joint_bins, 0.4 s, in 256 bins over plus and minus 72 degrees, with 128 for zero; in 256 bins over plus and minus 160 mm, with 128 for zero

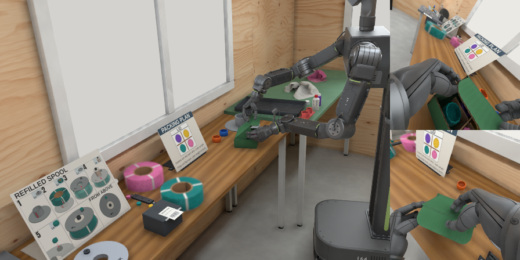R joints 53 22 -67 80 51 -58 65, 565 5 127, -25 47 -85, 96 1 -28, 27, tips 12 19 105, 20 59 106, 6 59 105, -8 34 55, -18 33 50. L joints 11 9 -42 83 -59 -57 169, 567 88 81, 89 -36 -30, -34 -93 11, 1, tips 12 -32 105, 20 -45 105, 5 -45 106, -9 -36 48, -19 -35 44. Torso joints 730. Base. Camera 306 1891 871, 27 -88 -38, -96 -26 -7

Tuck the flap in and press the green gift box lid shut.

128 128 128 128 128 128 128 86 128 128 128 128 128 128 128 128 128 128 128 128 128 128 128 128 128 128 128 128 128 128 0 128 128 128 128 128 128 128 128 128 128 128 128 128 128 128 128 128 128 128
